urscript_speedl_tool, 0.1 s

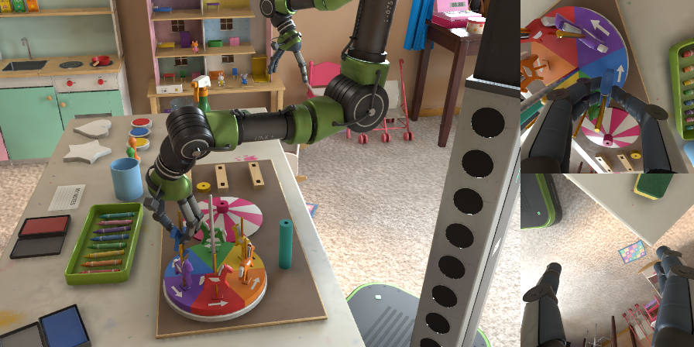R 97 531 1641, -1 100 1, -76 -2 65, 126, tips 0 -75 146, 12 74 147, -12 74 147. L -165 588 786, 12 99 -5, -92 13 38, 6, tips 0 11 145, 12 -12 146, -12 -13 146. Base. Camera 707, 0 50 87, 100 0 0

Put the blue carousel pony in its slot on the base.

speedl(in_tool([0.000, 0.000, 0.000, 0.00, 0.00, 0.00]), a=5) # right
rq_move(0) # right
set_thumb([0.000, 0.000, 0.000]) # right
set_index([0.000, 0.000, 0.000]) # right
set_middle([0.000, 0.000, 0.000]) # right
speedl(in_tool([0.000, 0.000, 0.000, 0.00, 0.00, 0.00]), a=5) # left
rq_move(255) # left
set_thumb([0.000, 0.000, 0.000]) # left
set_index([0.000, 0.000, 0.000]) # left
set_middle([0.000, 0.000, 0.000]) # left
set_base([0.000, 0.000, 0.00])
